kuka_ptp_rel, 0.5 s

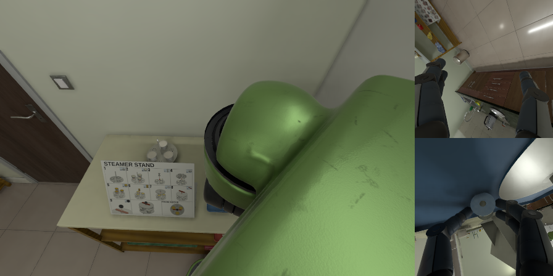R joints 83 22 51 49 -77 148, 271 -613 30, 35 64 -69, -72 66 24, 40, tips 0 -29 146, 12 28 147, -12 28 147. L joints 35 20 96 -25 -110 -44, 531 582 230, 50 31 -81, -87 19 -46, 126, tips 0 75 145, 12 -74 147, -12 -74 147. Torso joints 769. Base. Head -60 49. Camera 72 -69 932, 33 -57 -75, -87 -50 0

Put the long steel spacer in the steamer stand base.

R: PTP_REL {A1 -0.04, A2 0.03, A3 -0.05, A4 0.01, A5 0.04, A6 0.01}
R: GRIP(30.2)
R: SET_thumb({thumb_x 0.0, thumb_y 5.2, thumb_z 0.2})
R: SET_index({index_x 0.0, index_y -5.6, index_z 0.1})
R: SET_middle({middle_x 0.0, middle_y -5.6, middle_z 0.1})
